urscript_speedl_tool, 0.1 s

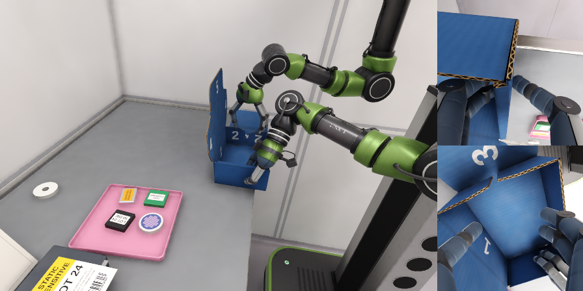R 123 408 777, 4 99 -16, 89 -10 -44, 69, tips 0 -43 146, 12 44 147, -12 43 147. L 114 474 586, -36 92 15, -21 8 -98, 6, tips 0 10 143, 12 -13 146, -12 -12 146. Base. Camera 512, 3 53 85, 100 -6 0

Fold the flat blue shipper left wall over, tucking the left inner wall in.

speedl(in_tool([-0.080, 0.023, 0.016, -0.22, -0.29, 0.38]), a=5) # right
rq_move(131) # right
set_thumb([0.000, 0.027, 0.000]) # right
set_index([0.000, 0.000, 0.000]) # right
set_middle([0.000, -0.014, 0.000]) # right
speedl(in_tool([0.000, 0.000, 0.000, 0.00, 0.00, 0.00]), a=5) # left
rq_move(255) # left
set_thumb([0.000, 0.026, 0.013]) # left
set_index([0.000, -0.026, 0.003]) # left
set_middle([0.000, -0.019, 0.011]) # left
set_base([0.000, 0.000, 0.00])
